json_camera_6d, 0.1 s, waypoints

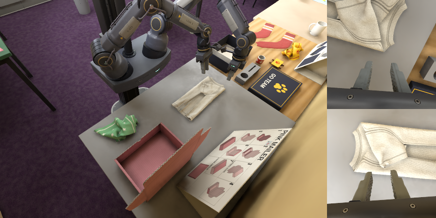R 246 -230 1017, 20 75 63, -59 61 -53, 32. L 384 -187 991, -3 62 78, 58 -63 52, 33. Base. Camera 832, 2 -55 -83
{"right": {"position": [0.246, -0.230, 1.017], "rotation": [0.784, 0.262, -0.563, -0.587, 0.609, -0.534], "gripper": 0.032}, "left": {"position": [0.384, -0.187, 0.991], "rotation": [-0.814, -0.468, 0.343, 0.580, -0.629, 0.518], "gripper": 0.033}, "base": [0.000, 0.000, 0.000]}

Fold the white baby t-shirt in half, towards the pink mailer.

{"right": {"position": [0.273, -0.241, 1.051], "rotation": [0.665, 0.347, -0.661, -0.719, 0.537, -0.442], "gripper": 0.032}, "left": {"position": [0.387, -0.177, 1.005], "rotation": [-0.691, -0.580, 0.431, 0.721, -0.518, 0.460], "gripper": 0.033}, "base": [0.000, 0.000, 0.000]}
